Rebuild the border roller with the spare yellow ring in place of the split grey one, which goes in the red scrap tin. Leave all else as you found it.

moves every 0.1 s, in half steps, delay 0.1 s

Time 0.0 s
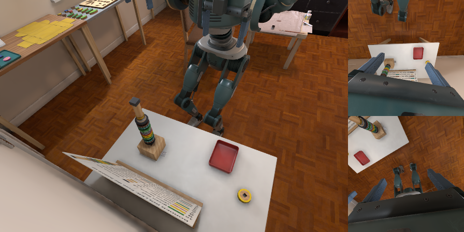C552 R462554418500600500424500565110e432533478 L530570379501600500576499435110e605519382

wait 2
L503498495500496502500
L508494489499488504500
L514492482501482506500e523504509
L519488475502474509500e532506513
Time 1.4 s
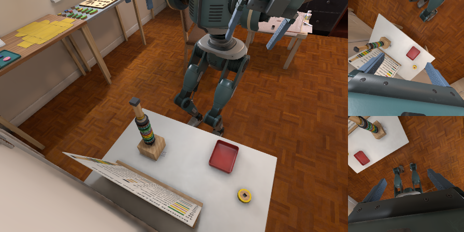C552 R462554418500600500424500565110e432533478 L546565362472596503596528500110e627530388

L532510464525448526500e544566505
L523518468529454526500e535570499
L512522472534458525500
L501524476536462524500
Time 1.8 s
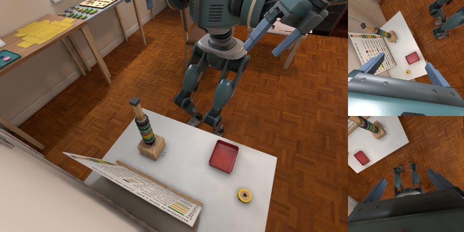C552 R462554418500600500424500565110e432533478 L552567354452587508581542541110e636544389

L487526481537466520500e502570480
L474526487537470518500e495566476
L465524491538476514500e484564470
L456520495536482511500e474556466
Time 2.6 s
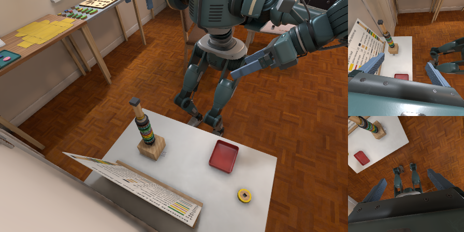C552 R462554418500600500424500565110e432533478 L538576351430566528552520583110e631570378

L446502514521496498500e465514472
L452502515519496498500e464508474
L459500512515498497500e471504480
L465500511511498496500e473500482
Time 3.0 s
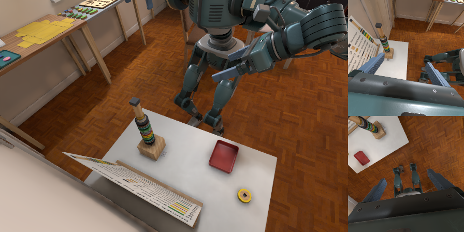C552 R462554418500600500424500565110e432533478 L527577353430562535550506587110e623574371

L471498511509498498500e476498485
L480498508507500497500e486498491
L489498504
L496500501
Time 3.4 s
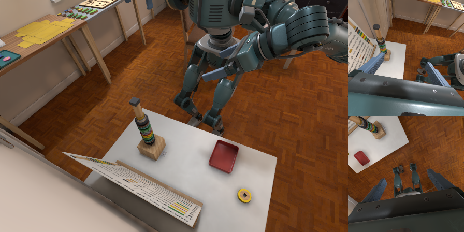C552 R462554418500600500424500565110e432533478 L521576355432562539549500587110e618574368

hold
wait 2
B502502498
B506507495
B512514490
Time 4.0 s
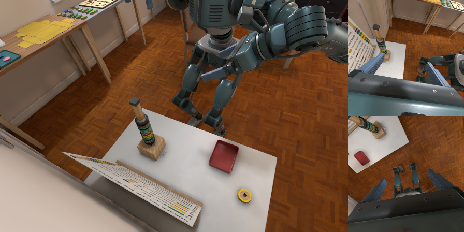C552 R462554418500600500424500565110e432533478 L521576355432562539550500587110e617574368

B517521486
B522526483
B525529480
B528532478
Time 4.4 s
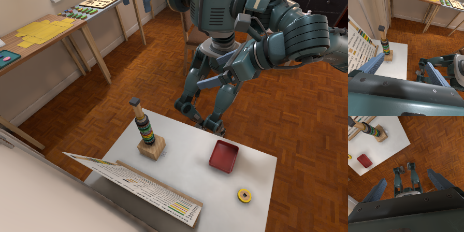C552 R462554411500600500427500568110e433533472 L517576346433562541553500585110e614574354

B530534476
B531535476
B530534476
B528533477
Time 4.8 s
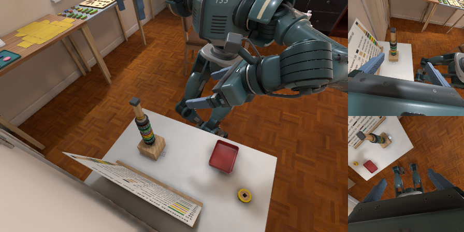C552 R459554397500600500431500573110e435533460 L510577329436562546559500581110e608574331

B526529479
B522525482
B518521485
B513516488
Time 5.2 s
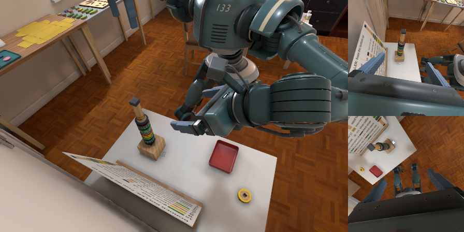C552 R456554386500600500436500577110e436533450 L503577314439562550564500577110e600574310

B509510493
hold
hold
hold
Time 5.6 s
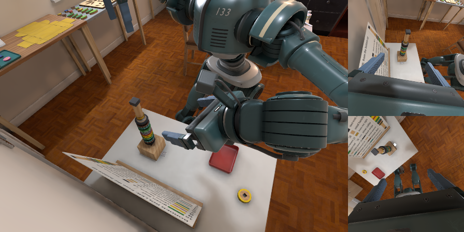C552 R455554381500600500438500579110e436533446 L500577309440562552565500576110e597574303

hold
hold
R501508494500514500460e505488503 L505502495500496500464
R503516486500532500460e511478506 L513506488500492500500
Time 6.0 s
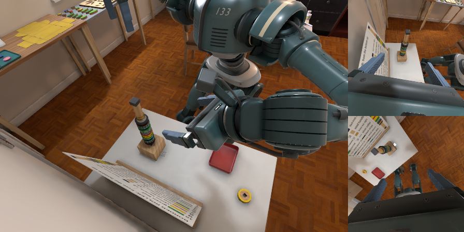C552 R455554382500600500438500578110e436533447 L500577309440562551565500576110e597574303

R505524476500556500460e523460509 L527510479500486500500
R504532468500574500460e528456502 L537514471500480500500
R503534464500586500460e524470491 L540516465500476500500
R504534462498590500464e518484479 L538518465500476500500
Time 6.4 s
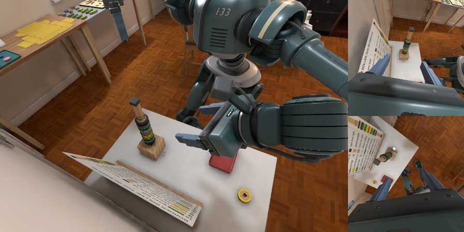C552 R455559377500600500472500596080e440526448 L505578305435562545557500582077e605572306

R504532460498590500500 L528514473500480500500
R506528460500592500500 L518508483500486500500
R506526460500592500500 L508502491
R506524460500592502500 L503502496500498500500
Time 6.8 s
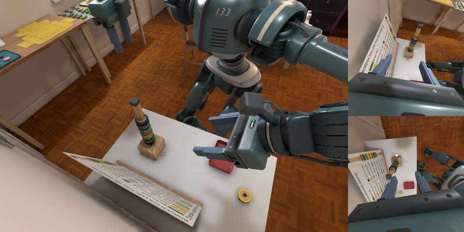C552 R456566369501600500537500593044e444523442 L511581299429561535545500589074e614569311

R506522462500590502500e526486471
R505520464500590500500
R505518464498590500500
R505518464498590502500
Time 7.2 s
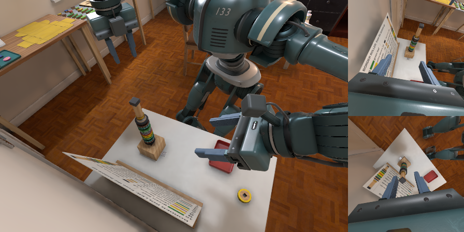C552 R458570361500600501587500549044e449521435 L511581299429561535544500590074e615568311

R507518467500592502500
R507516467500590500500
R504516468500590500500
R506518471498592500500
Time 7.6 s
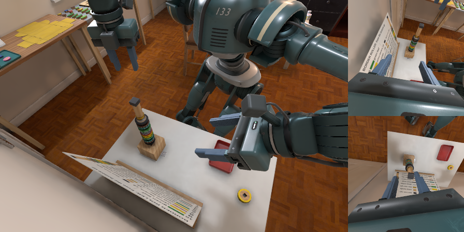C552 R459574353500600500599500484044e454521428 L511581299429561535544500590074e615568311

R506518473498590502500
R505518475500590502500
R505520476500590500500
R504522478500590500500
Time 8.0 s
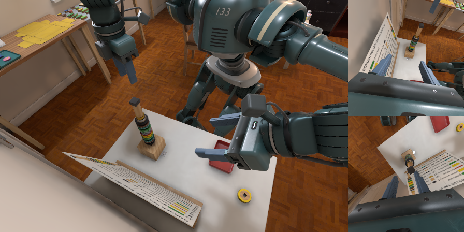C552 R460578347500600500567500425044e459521422 L511581299429561535544500590074e615568311

R504524482500590500500
R503524486500588500500
R502526488498586500500e502510488
R502526490500582502500e491516492
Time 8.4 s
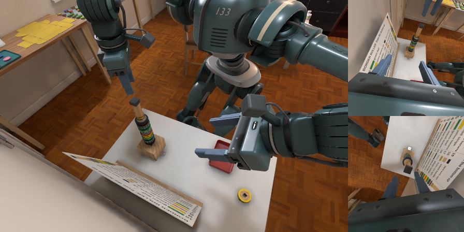C552 R461583343500600501506501400044e463522418 L511581299429561535544500590074e615568311

R501522494500564500500
R501514496500544500500
R502508498500522500500e498506500
hold
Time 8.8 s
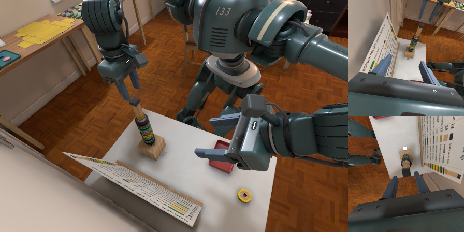C552 R461588342500600500459500409044e463524416 L511581299429561535544500590074e615568311

R500500502500500500500
hold
R500500500
hold
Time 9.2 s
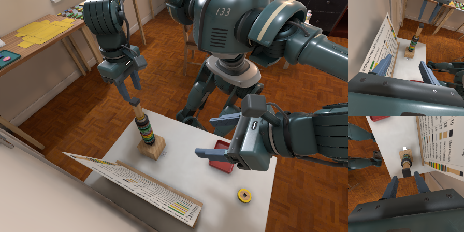C552 R461588342500600500456500410044e462525417 L511581299429561535544500590074e615568311

hold
R498508500
R498520500
R496534501
R496540501
R496536501
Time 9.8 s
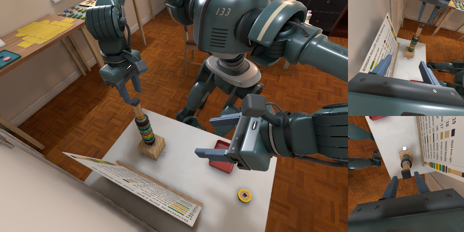C552 R461592342500600500457500410044e461526416 L511581299429561535544500590074e615568311

R496524501
R498512502
hold
hold
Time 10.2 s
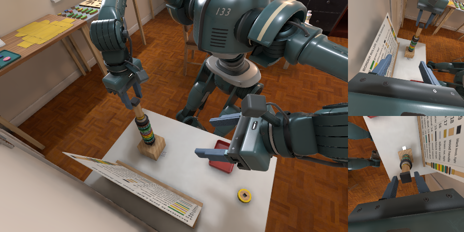C552 R460598342500600500456500410044e460528416 L511581299429561535544500590074e615568311

hold
hold
R500500500500500500472
hold
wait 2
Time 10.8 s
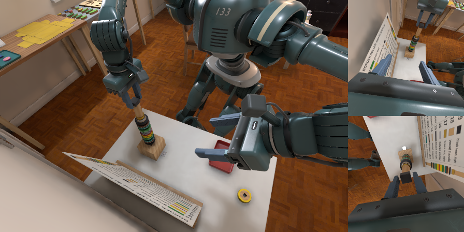C552 R460598342500600500456500410032e460528416 L511581299429561535544500590074e615568311

hold
hold
R500500500500476500500
R500500500500434500500
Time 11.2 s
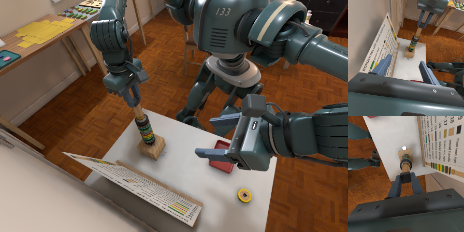C552 R460598342500600500456500410025e460528416 L511581299429561535544500590074e615568311

R500500500500404500500
R500500500500394500500
R500500500500394500500
R500500500500392500500
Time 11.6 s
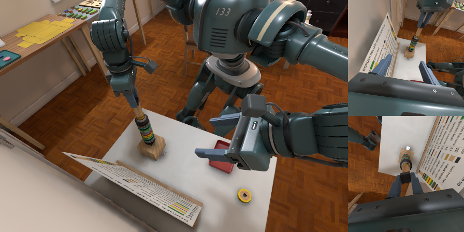C552 R460598342500600500516500401025e456531416 L511581299429561535544500590074e615568311

R500500500500392500500
R500500500500394500500
R500500500502392500500e492512500
R500500500502394500500
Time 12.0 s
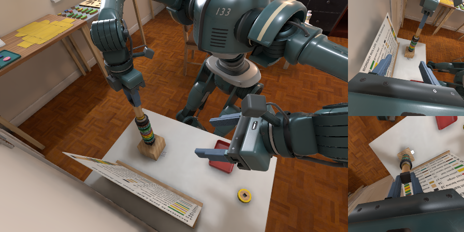C552 R460598342500600499582500442025e453535417 L511581299429561535544500590074e615568311

R500500500502392500500
R500500502502392500500
R500500502502394500500
R500500502502394500500
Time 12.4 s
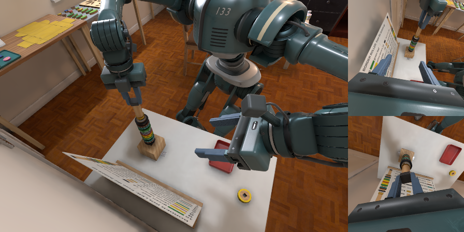C552 R460598342500600499598500517025e451539417 L511581299429561535544500590074e615568311

R500500500502394500500
R500500500502394502500
R500500502502394502500e498508498
R498500502502392502500
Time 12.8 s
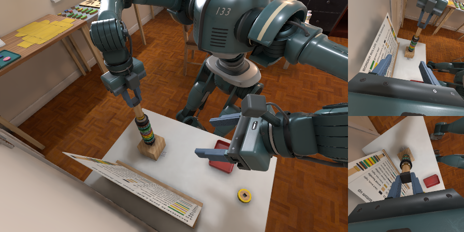C552 R460598342500600499558500582025e449542417 L511581299429561535544500590074e615568311

R498500500502392502500
R498500500502392502500
R500500500500392502500
R500500500500392502500
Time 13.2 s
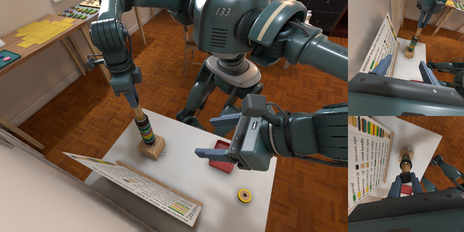C552 R460598342501600500482500598025e448545416 L511581299429561535544500590074e615568311

R500500500500394502500
R498500500500394502500
R498500500500392500500e498506498
R500500500500392500500
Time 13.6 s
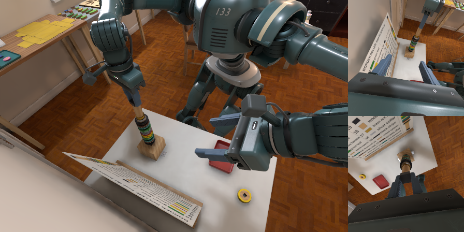C552 R460597342500600500417501556025e447548416 L511581299429561535544500590074e615568311

R502502500500416502500
R500502500500458502500
hold
hold
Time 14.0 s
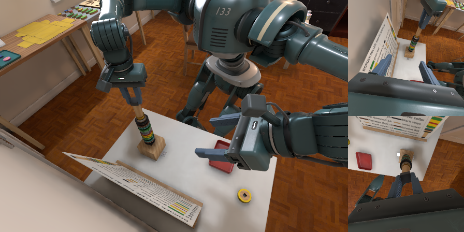C552 R460597342500600500400500501025e446549416 L511581299429561535544500590074e615568311

hold
R500502500500500500518
hold
hold
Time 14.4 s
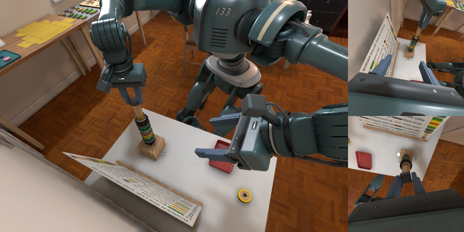C552 R460598342501600500400501501035e446549416 L511581299429561535544500590074e615568311

hold
R500498500500524502500
R500498500500566502500
R500500498500594500500
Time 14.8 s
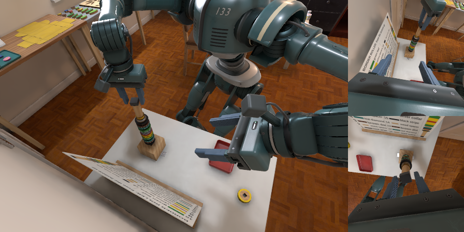C552 R460598342500600500401500514043e446549416 L511581299429561535544500590074e615568311

R500500498500606500500
R500500500500606500500e505484503
R500500500498608500500
R500500500498606500500
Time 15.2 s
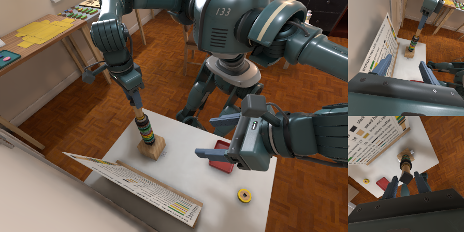C552 R460598342500600500439500579043e447547416 L511581299429561535544500590074e615568311

R500500500500606500500
R500500500500604500500
R500498500500606500500
R500498502500606500500e505482503
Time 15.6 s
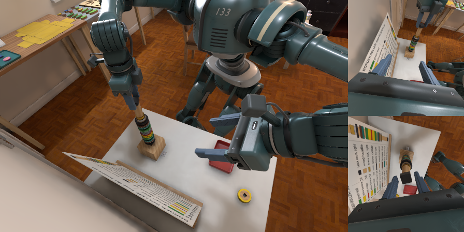C552 R460598342500600500512500599043e448544416 L511581299429561535544500590074e615568311

R500500500498606500500
R500500500498606500500
R500500500500606500500
R500500500500606500500
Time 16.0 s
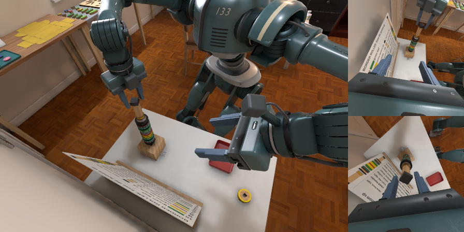C552 R460598342500600500579500561043e449541417 L511581299429561535544500590074e615568311

R500500500500604500500e512480500
R500500500500606500500
R500500500500606500500
R500500500500606500500
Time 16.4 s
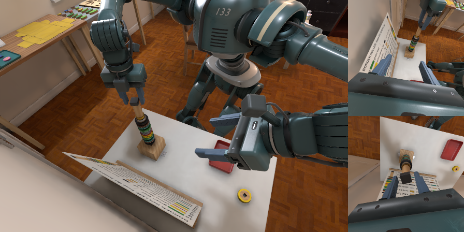C552 R460598342500600500599500488043e451538417 L511581299429561535544500590074e615568311

R500500500500608502500
R500498500500604502500
R500500500500604500500
R500500500498606500500e516478499
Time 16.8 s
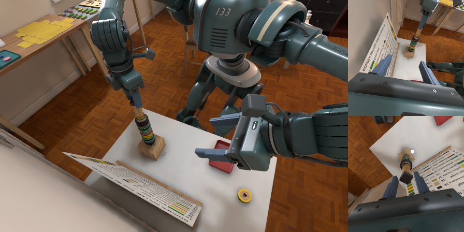C552 R460598342500600500562500421043e454534417 L511581299429561535544500590074e615568311

R500500500498608500500
R500498500500582500500
R500500500500542500500
hold
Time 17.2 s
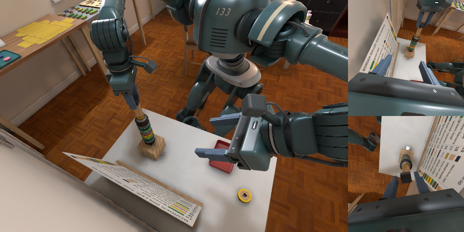C552 R460598342500600500500500400043e457531416 L511581299429561535544500590074e615568311

hold
R500500500500498500473
hold
hold
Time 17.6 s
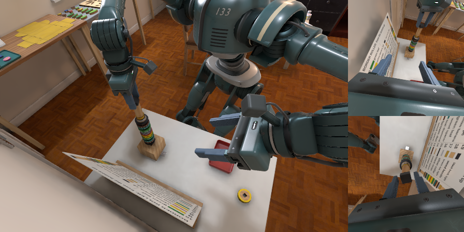C552 R460598342500600499499499400037e457530416 L511581299429561535544500590074e615568311

hold
hold
hold
R500500500500494500500
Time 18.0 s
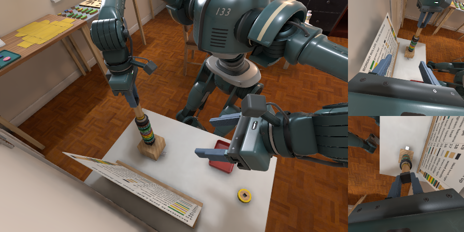C552 R460598342500600499499499400025e457530416 L511581299429561535544500590074e615568311

R500500500502458500500
R500500500502418500500
R500500502502396500500
R500500502502394500500
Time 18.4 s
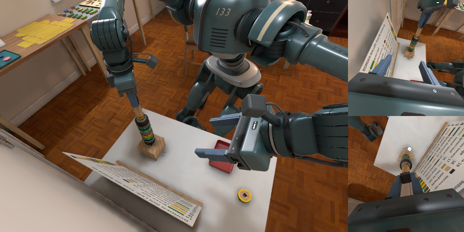C552 R460598342500600500538500408025e456532416 L511581299429561535544500590074e615568311

R500500502502394500500
R500500502502394500500
R500500502502394500500e492512498
R500500500502396500500
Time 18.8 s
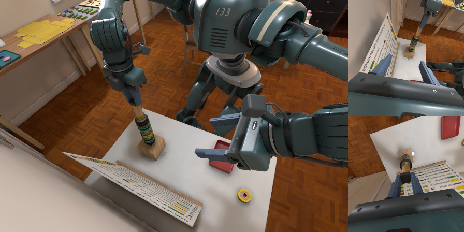C552 R460597342500600499593499462025e452536417 L511581299429561535544500590074e615568311

R500500500502396502500
R500500502502394502500
R498500502502394500500
R498500500502394502500
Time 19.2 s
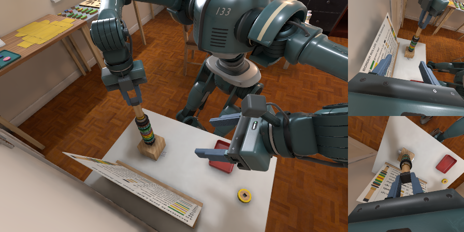C552 R460597342501600499593500538025e450539417 L511581299429561535544500590074e615568311

R500500500502394502500
R500500500502394502500
R500500500500394502500e496510499
R498500502500394502500
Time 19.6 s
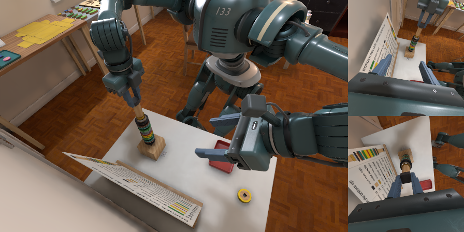C552 R460597342501600500539500592025e448543417 L511581299429561535544500590074e615568311

R500500500500394502500
R500500500500394502500
R500500500500394502500
R498500500500392500500
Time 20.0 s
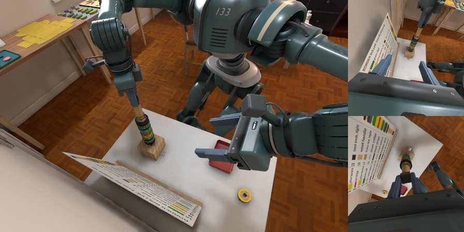C552 R460597342500600500463500593025e447546417 L511581299429561535544500590074e615568311

R498500500500394500500e498506498
R500500500500394502500
R502500500500394502500
R500500500500400500500
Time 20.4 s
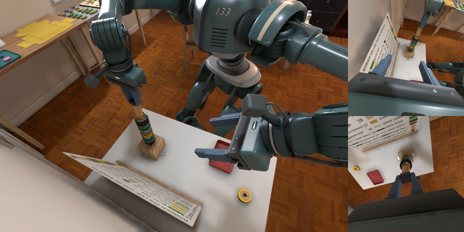C552 R460597342500600500408500539025e447548416 L511581299429561535544500590074e615568311

R500500500500438500500
R500500500500478500500
hold
hold
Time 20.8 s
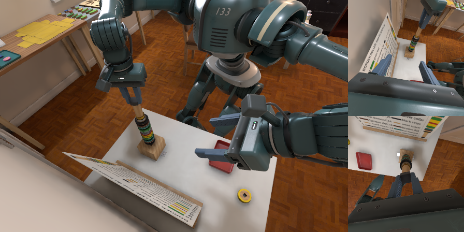C552 R460597342500600500400500503025e446549416 L511581299429561535544500590074e615568311

R500500500500500500518
hold
hold
hold
R500500500500506500500
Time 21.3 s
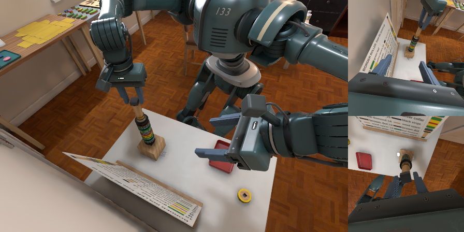C552 R460597342500600500400500503043e446549416 L511581299429561535544500590074e615568311

R500500500500544500500
R500500500500584500500
R500500498500602500500
R500500498500604500500e506484501
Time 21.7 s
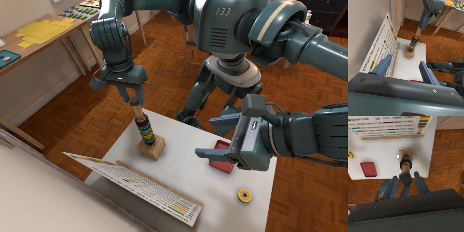C552 R460597342500600500406500534043e446549416 L511581299429561535544500590074e615568311

R500500500500606500500
R500500500500606502500
R500500500500606500500
R500500500500604500500
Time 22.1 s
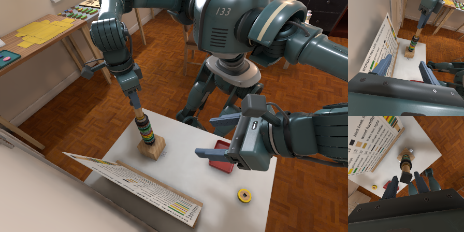C552 R460597342500600500457500590043e448546416 L511581299429561535544500590074e615568311

R500500500498606500500
R500500500498606500500
R500500502500606500500e508480502
R500500500500606500500
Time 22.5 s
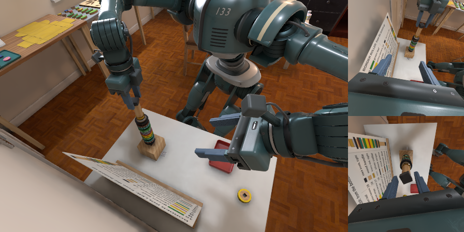C552 R460597342500600500533500594043e448544417 L511581299429561535544500590074e615568311

R500498500500606500500
R500500500500606500500
R500500500500606502500
R500500500500606502500
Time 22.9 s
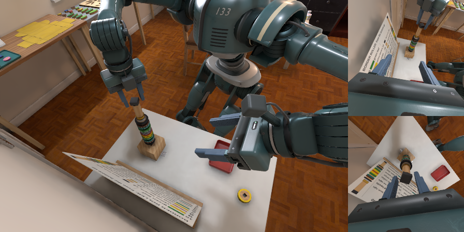C552 R460597342500600500590500543043e450540417 L511581299429561535544500590074e615568311

R500500500498604500500
R500500500498606500500e512480502
R500498500500608500500
R500498500500606500500
